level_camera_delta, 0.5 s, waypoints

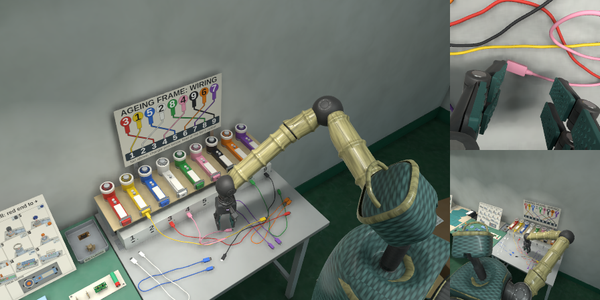R 31 1412 1056, 0 100 0, -98 0 -22, 50. Camera 1464, 1 68 73, 100 -2 0

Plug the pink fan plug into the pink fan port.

R500500497500593500500
